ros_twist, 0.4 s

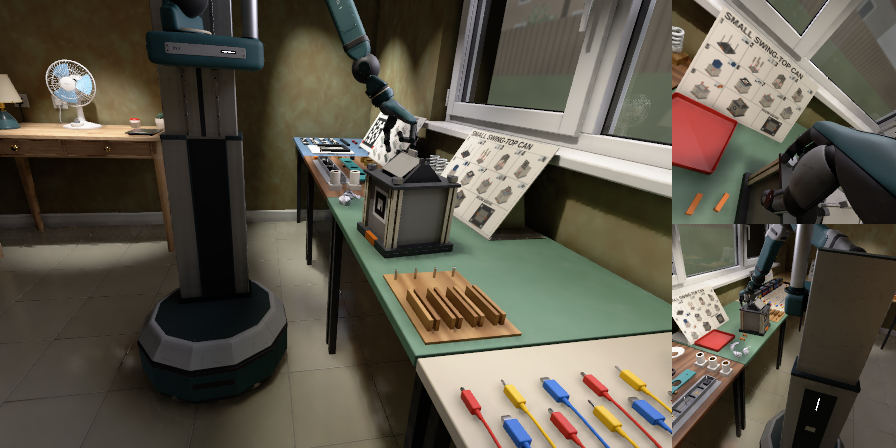R 323 568 934, 0 -1 -100, 43 90 0, 28, tips 15 17 124, 15 76 125, 6 44 74. Base. Camera 1271 124 1095, -90 25 -36, 25 97 5

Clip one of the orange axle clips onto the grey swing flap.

twist: {linear: {x: 0.001, y: -0.002, z: -0.088}, angular: {x: -0.01, y: -0.01, z: 0.02}}
gripper: {position: 0.028}
thumb: {thumb_x: 0.000, thumb_y: 0.000, thumb_z: 0.000}
index: {index_x: 0.000, index_y: 0.000, index_z: 0.000}
middle: {middle_x: 0.000, middle_y: 0.000, middle_z: 0.000}
cmd_vel: {linear: {x: 0.000, y: 0.000}, angular: {z: 0.000}}
